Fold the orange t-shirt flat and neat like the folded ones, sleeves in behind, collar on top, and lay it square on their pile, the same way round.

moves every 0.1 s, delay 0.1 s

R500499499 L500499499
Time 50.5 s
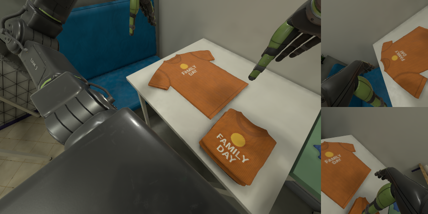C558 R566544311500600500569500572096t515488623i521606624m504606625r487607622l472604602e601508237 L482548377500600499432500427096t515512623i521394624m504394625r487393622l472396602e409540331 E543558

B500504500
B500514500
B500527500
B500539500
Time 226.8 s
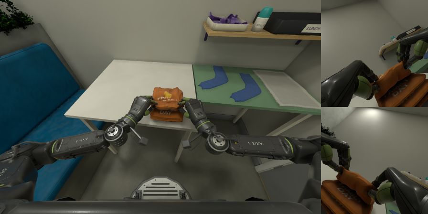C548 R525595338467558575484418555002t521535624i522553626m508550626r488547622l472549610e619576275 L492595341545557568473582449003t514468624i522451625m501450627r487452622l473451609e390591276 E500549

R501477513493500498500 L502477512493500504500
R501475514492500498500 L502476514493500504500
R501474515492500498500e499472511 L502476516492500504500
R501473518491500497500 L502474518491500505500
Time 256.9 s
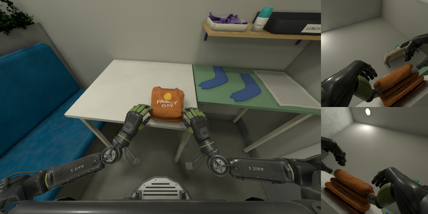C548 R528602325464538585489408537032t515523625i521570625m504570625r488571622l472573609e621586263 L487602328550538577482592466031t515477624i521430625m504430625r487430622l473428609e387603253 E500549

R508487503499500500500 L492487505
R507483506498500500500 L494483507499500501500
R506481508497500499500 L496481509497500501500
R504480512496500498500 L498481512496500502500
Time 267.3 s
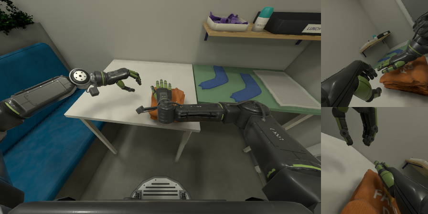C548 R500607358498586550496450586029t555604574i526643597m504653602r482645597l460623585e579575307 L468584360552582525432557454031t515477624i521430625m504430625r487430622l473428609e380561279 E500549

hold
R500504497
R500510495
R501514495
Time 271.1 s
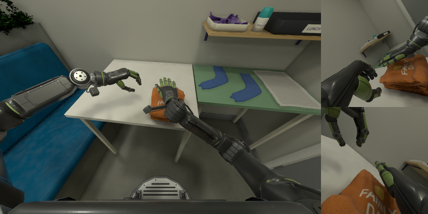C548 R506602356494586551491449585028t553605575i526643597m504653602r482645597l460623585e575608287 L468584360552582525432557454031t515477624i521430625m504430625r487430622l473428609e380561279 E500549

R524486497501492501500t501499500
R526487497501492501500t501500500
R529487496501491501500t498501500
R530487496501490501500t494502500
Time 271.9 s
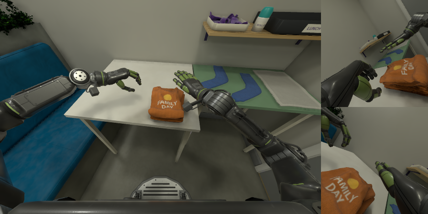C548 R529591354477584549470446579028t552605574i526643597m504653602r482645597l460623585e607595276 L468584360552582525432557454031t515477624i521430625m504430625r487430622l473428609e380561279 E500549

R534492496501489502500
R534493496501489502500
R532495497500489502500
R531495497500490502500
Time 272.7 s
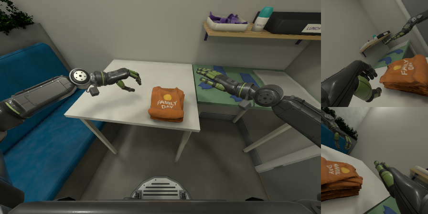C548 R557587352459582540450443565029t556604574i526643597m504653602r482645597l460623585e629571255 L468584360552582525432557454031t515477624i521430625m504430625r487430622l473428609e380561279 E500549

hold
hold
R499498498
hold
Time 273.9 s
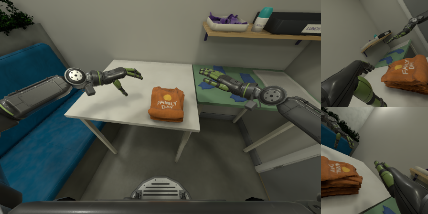C548 R558587352457582539448443563029t556604574i526643597m504653602r482645597l460623585e630571254 L464583360551582526433557452096t515511623i521396625m504396626r487397622l473399604e378561277 E500549

L491495498
L490494498501498500500
L489494498
L489493497500498500500
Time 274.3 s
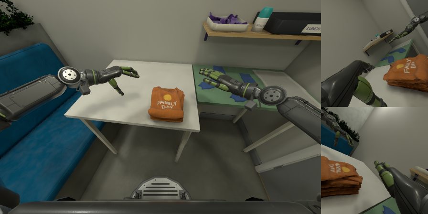C548 R558587352457582539448443563029t556604574i526643597m504653602r482645597l460623585e630571254 L460581360551582528435557451096t515512623i521396625m504394625r487394622l473399604e376560274 E500549

L489494497
L490494498500498500500
L489494498
L489493498500498500500
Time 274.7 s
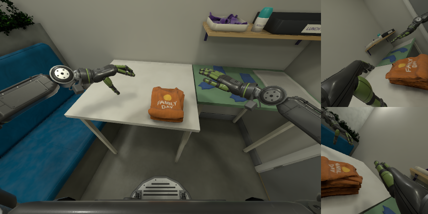C548 R558587352457582539448443563029t556604574i526643597m504653602r482645597l460623585e630571254 L455579359550582529436557449096t515512623i521396625m504394625r487394622l473399604e375559271 E500549

L490494498
L491494497500498500500
L491495497
L491495498500499500500
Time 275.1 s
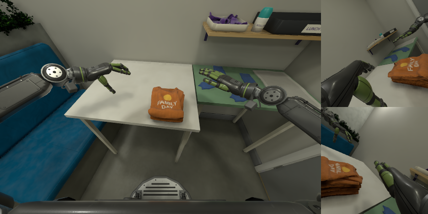C548 R558587352457582539448443563029t556604574i526643597m504653602r482645597l460623585e630571254 L451576358549582530438557447096t515512623i521396625m504394625r487394622l473399604e373558268 E500549

L491495498500499500500
L492495498500498500500
L493495498
L494496499500499500500
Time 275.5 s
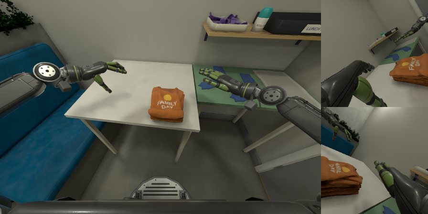C548 R559587352457582539448443563029t556604574i526643597m504653602r482645597l460623585e630571254 L447574358548582531439557445096t515512623i521396625m504394625r487394622l473398604e372557266 E500549

L495497499
hold
hold
L500499499
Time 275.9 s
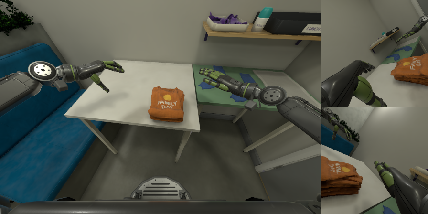C548 R559587352457582539448443563029t556604574i526643597m504653602r482645597l460623585e630571254 L445573358548582532439557445096t515512623i521396625m504394625r487394622l473398604e372557265 E500549

hold
hold
hold
hold
L499499499
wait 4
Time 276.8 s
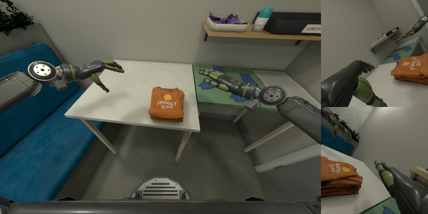C548 R559587352457582539448443563029t556604574i526643597m504653602r482645597l460623585e630571254 L444573358548582532439557445096t515512623i521396625m504394625r487394622l473398603e372557264 E500549

hold
hold
hold
hold
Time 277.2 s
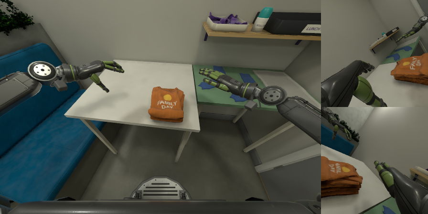C548 R559587352457582539448443563029t556604574i526643597m504653602r482645597l460623585e630571254 L444573358548582532439557445096t515512623i521396625m504394625r487394622l472398603e372557264 E500549

hold
hold
hold
hold
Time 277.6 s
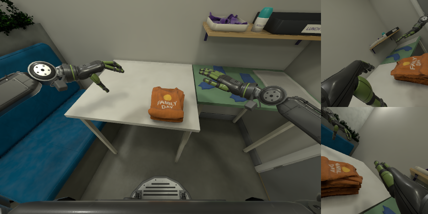C548 R559587352457582539448443563029t556604574i526643597m504653602r482645597l460623585e630571254 L444573358548582532439557445096t515512623i521396625m504394625r487394622l472398603e372557264 E500549

done
